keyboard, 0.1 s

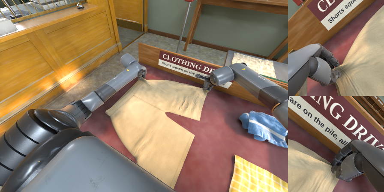R 391 540 495, 1 100 1, 51 -1 86, 0, tips 18 45 120, 25 59 125, 6 59 124, -13 54 121. L -18 555 606, -1 100 -1, -51 -1 -86, 1, tips 18 -43 121, 25 -61 124, 6 -60 124, -13 -55 121. Base. Head 31 51. Camera 583, 0 78 63, 100 0 0

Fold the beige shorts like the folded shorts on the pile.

R> a3 r17 s5 middle 0 -1 -1 L> a2 r9 s3 x1
